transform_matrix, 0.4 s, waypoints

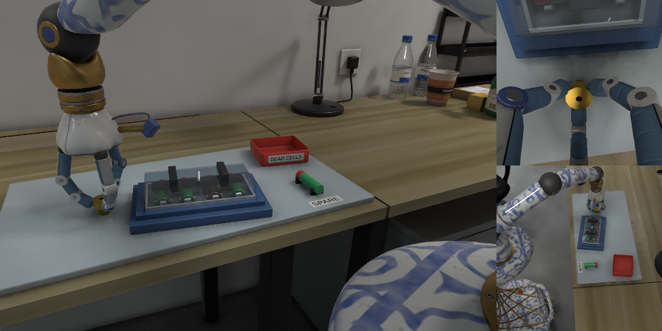R 627 154 39, 1 -1 -100, -49 87 -1, 24, tips 0 -20 146, 17 9 145, -18 10 145. Base. Camera 92 300 326, 69 -59 -41, -64 -76 1
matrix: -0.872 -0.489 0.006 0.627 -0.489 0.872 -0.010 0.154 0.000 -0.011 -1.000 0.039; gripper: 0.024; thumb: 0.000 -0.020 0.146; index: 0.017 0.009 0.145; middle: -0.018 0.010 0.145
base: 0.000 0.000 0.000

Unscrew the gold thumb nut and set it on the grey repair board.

matrix: -0.869 -0.495 0.003 0.627 -0.495 0.869 -0.011 0.154 0.002 -0.011 -1.000 0.039; gripper: 0.030; thumb: 0.000 -0.023 0.145; index: 0.020 0.011 0.145; middle: -0.021 0.011 0.145
